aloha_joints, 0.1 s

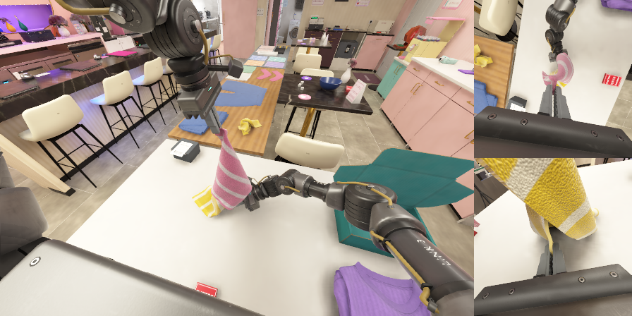R joints 66 4 -105 63 -27 34 -137, 462 138 28, -35 79 -50, 92 40 0, 3. L joints 145 31 -115 121 -58 32 93, 453 166 436, 18 -18 -97, -98 0 -18, 5. Torso joints 755. Base. Head 15 45. Camera 129 21 673, 68 18 -71, 26 -97 0
[2.528, 0.544, -2.010, 2.109, -1.016, 0.551, 1.627, 0.04, 1.148, 0.062, -1.830, 1.102, -0.473, 0.585, -2.388, 0.03, 0.755, 0.000, 0.000, 0.000, 0.264, 0.785]

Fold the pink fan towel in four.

[2.539, 0.607, -2.046, 2.088, -1.053, 0.565, 1.526, 0.06, 1.146, 0.170, -1.798, 1.282, -0.471, 0.447, -2.343, 0.00, 0.755, 0.000, 0.000, 0.000, 0.264, 0.785]
